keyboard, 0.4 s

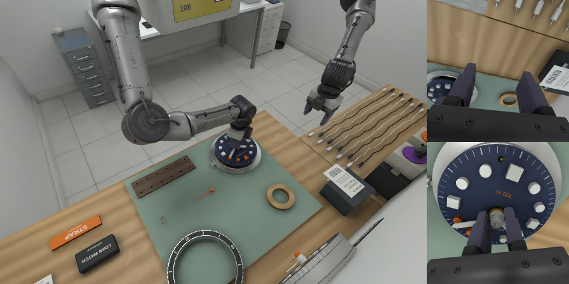R 103 679 566, 0 100 0, 44 0 90, 22. L 384 564 604, 0 100 1, 63 0 -78, 60. Base. Camera 756, 1 77 64, 100 -2 0

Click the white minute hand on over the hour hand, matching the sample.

R> a1 r9 s1
